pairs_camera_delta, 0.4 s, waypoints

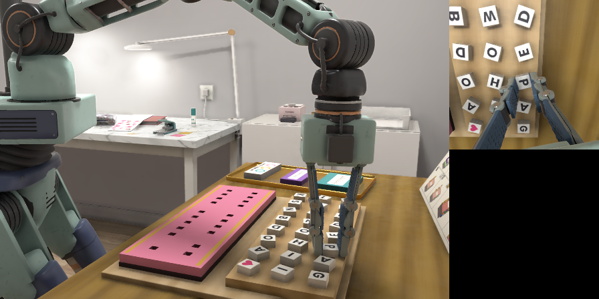R 156 133 662, 0 98 20, 100 2 -10, 22. Base. Camera 307, 0 -98 -20

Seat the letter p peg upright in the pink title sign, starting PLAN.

position x=+0 y=-4 z=-1 rotation rx=+0.0 ry=+2.5 rz=+0.5 grip=-8
